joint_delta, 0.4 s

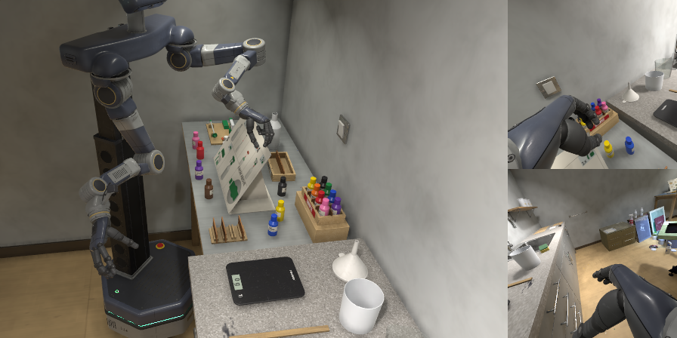R joints -14 18 98 101 29 -60 6, 358 -560 141, 76 7 -64, 9 -100 0, 96, tips 15 -12 123, 21 106 124, 4 106 125, -13 107 122, -28 104 102. L joints 19 97 -100 103 37 -75 121, 549 -15 316, 34 -31 -89, -92 -31 -25, 15, tips 15 -32 125, 24 -62 126, 6 -62 125, -10 -40 66, -21 -39 60. Torso joints 726. Base. Camera 1037 -1272 1067, -32 78 -54, 91 41 6

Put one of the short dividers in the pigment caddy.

R506501493506496493506500t500500500 L276470479346532397525501t500500500r500500500l500500500 T496 B500500500
